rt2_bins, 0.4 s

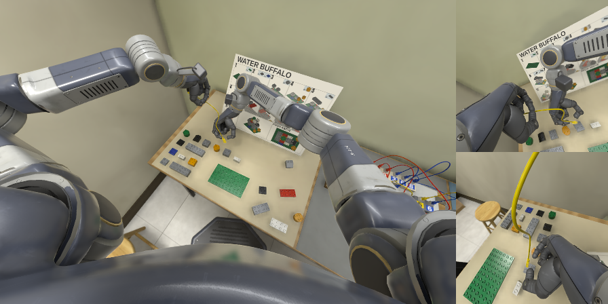R 481 55 101, -62 -17 -77, 24 89 -39, 12, tips 17 28 106, 17 66 108, 6 43 74, -10 40 66, -22 39 59. L 517 130 273, -4 -17 -98, -97 26 0, 0, tips 18 -40 107, 20 -51 108, 7 -45 63, -10 -43 56, -22 -42 50. Base. Camera 101 7 671, 49 5 -87, 9 -100 0

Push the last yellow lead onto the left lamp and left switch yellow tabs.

0 122 130 128 128 128 129 222 128 128 128 128 128 128 128 128 128 128 128 128 128 128 128 128 128 128 128 128 128 254 128 128 128 128 128 128 128 128 128 128 128 128 128 128 128 128 128 128
